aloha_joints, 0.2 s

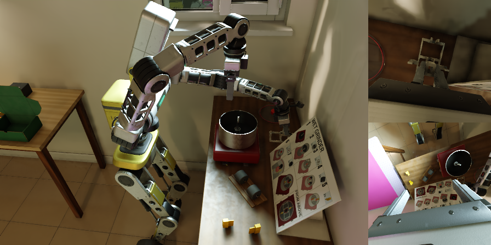R joints 155 7 -129 66 -24 102 -138, 398 -61 505, 0 0 -100, 0 100 0, 110. L joints 73 20 -69 45 -119 73 25, 665 219 90, 31 2 -95, 4 -100 0, 22. Torso joints 420. Base. Camera 448 -844 1012, -21 73 -65, 97 23 -6
[1.282, 0.348, -1.206, 0.780, -2.085, 1.271, 0.445, 0.20, 2.706, 0.122, -2.247, 1.155, -0.418, 1.772, -2.404, 1.00, 0.420, 0.000, 0.000, 0.000]

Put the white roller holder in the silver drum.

[1.320, 0.395, -1.195, 0.861, -2.049, 1.339, 0.384, 0.00, 2.707, 0.122, -2.246, 1.157, -0.418, 1.771, -2.403, 1.00, 0.420, 0.000, 0.000, 0.000]
